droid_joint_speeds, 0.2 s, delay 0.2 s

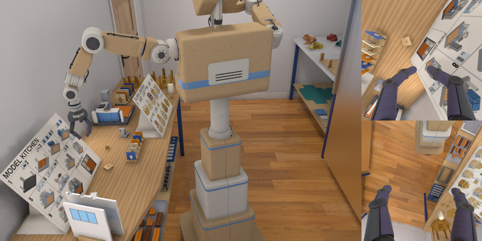R joints 115 10 -100 91 -84 25 80, 392 -118 399, 0 0 -100, 0 100 0, 126, tips 0 -74 146, 0 74 147. L joints 2 113 -85 86 -7 27 19, 49 709 214, 0 0 -100, -34 94 0, 21, tips 0 19 146, 0 -18 147. Torso joints 753. Base. Camera -1286 471 959, 86 -17 -49, -23 -97 -7

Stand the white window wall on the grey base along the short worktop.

[0.00, 0.00, -0.01, -0.01, 0.00, 0.00, -0.01, 0.00, 0.000, 0.000, 0.000, 0.000, 0.000, 0.000, 0.00, 0.00, 0.01, 0.00, -0.01, 0.00, 0.00, 0.83, 0.000, 0.000, 0.000, 0.000, 0.000, 0.000, 0.000, -0.276, 0.061, 0.26]
